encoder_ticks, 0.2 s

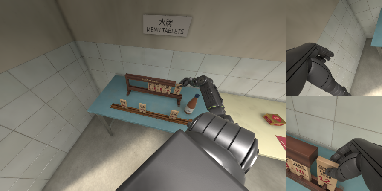R joints -15 46 46 76 68 -54 12, 392 -664 198, 45 33 -83, 65 -76 5, 6, tips 14 29 105, 18 48 106, 4 47 106, -10 46 102, -23 42 91. L joints -4 129 36 114 113 -69 45, 434 249 591, 0 0 -100, -100 0 0, 81, tips 13 10 103, 18 -89 104, 3 -90 105, -11 -90 102, -24 -88 86. Torso joints 731. Base. Head -39 47. Camera 113 -51 718, 53 -43 -73, -62 -78 0
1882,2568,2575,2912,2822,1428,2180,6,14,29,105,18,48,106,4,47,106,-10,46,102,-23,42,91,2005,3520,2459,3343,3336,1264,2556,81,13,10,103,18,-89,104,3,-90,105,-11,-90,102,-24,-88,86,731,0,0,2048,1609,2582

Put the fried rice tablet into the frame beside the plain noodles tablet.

1885,2569,2566,2909,2818,1427,2186,0,14,42,100,17,39,103,3,43,103,-10,45,102,-23,42,91,2005,3520,2459,3343,3336,1264,2556,81,13,10,103,18,-89,104,3,-90,105,-11,-90,102,-24,-88,86,731,0,0,2048,1610,2582
